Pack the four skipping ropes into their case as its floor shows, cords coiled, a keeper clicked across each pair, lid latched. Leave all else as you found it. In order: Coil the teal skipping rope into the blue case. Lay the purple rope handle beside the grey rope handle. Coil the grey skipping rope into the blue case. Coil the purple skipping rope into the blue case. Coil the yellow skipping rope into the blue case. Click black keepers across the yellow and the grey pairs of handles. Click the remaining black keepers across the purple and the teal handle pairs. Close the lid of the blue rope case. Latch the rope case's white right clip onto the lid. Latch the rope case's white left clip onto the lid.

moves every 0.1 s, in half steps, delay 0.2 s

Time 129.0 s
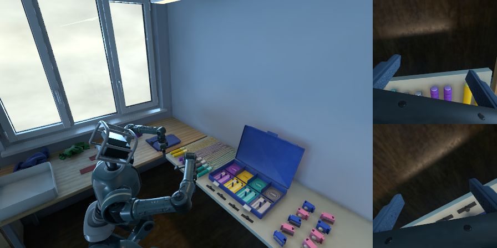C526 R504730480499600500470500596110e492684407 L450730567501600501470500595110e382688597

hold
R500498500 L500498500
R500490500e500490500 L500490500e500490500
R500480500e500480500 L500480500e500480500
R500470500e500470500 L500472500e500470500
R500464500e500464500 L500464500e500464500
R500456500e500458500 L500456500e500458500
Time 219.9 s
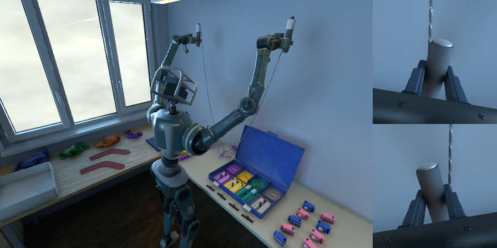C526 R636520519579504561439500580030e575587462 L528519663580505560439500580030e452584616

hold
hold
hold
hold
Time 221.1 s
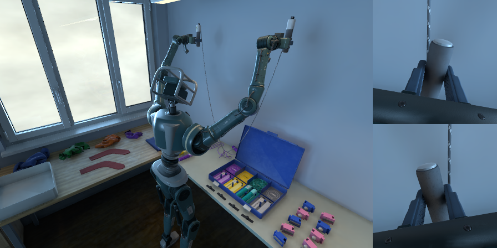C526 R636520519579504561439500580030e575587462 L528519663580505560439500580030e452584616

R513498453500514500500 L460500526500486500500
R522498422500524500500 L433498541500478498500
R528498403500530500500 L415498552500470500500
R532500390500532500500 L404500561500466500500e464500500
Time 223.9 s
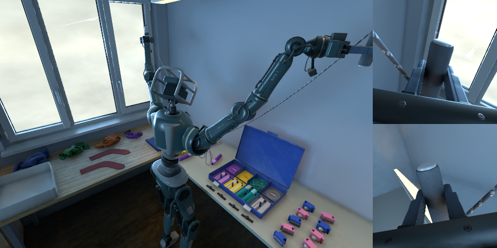C526 R644520399591505459541500591030e561583438 L415519702485504599401500485030e431582611

hold
hold
hold
hold
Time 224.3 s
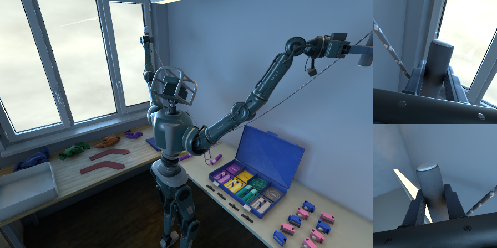C526 R644520399591505459541500591030e561584438 L415519702485504599401500485030e431582611

hold
hold
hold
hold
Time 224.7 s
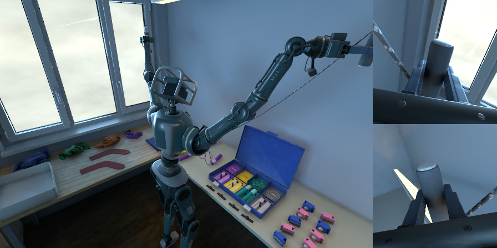C526 R644520399591505459541500591030e561584438 L415519702485504599401500485030e431582611

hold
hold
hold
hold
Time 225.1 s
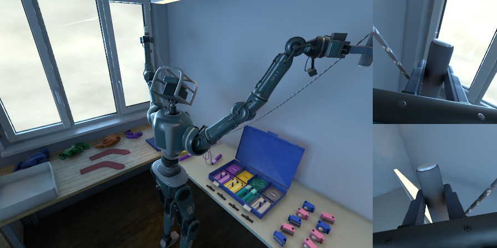C526 R644520399591505459541500591030e561584438 L415519702485504599401500485030e431582611

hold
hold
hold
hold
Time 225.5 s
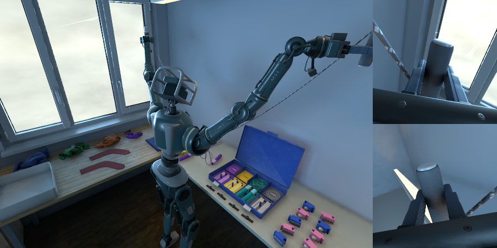C526 R644520399591505459541500591030e561584438 L415519702485504599401500485030e431582611

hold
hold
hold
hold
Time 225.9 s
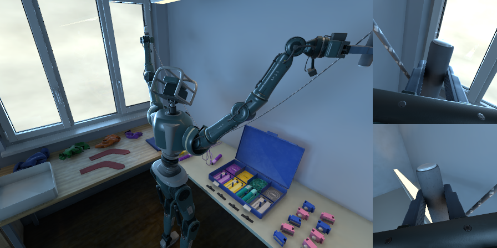C526 R644520399591505459541500591030e561584438 L415519702485504599401500485030e431582611

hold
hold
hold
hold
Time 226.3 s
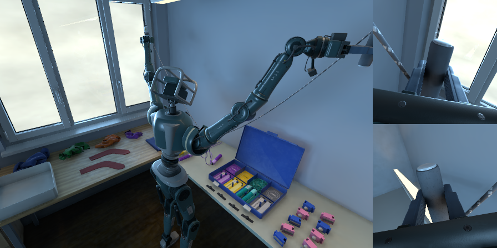C526 R644520399591505459541500591030e561584438 L415519702485504599401500485030e431582611

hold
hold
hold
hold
